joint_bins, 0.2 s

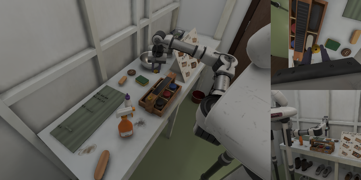R joints 76 96 -79 98 -82 100 -104, 701 -224 194, 0 0 -100, 79 61 1, 28. Torso joints 683. Base. Camera 205 398 795, 53 -47 -70, -68 -73 -3

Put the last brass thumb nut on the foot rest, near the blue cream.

142 132 124 120 130 125 69 0 128 128 128 128
